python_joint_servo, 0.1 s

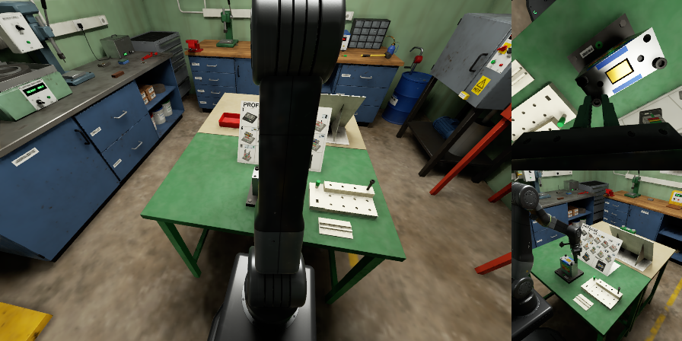R joints -10 25 101 -1 53 -141, 466 4 1007, 1 -1 -100, 47 88 0, 16. Torso joints 493. Base. Camera -89 15 1538, 70 13 -70, 18 -98 0
arm.servo_j([-0.176, 0.437, 1.770, -0.013, 0.924, -2.464])
arm.gripper.move(0.016)
torso.move(0.493)
base.move(0.000, 0.000, 0.000)

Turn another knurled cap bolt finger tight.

arm.servo_j([-0.177, 0.437, 1.770, -0.018, 0.927, -1.953])
arm.gripper.move(0.013)
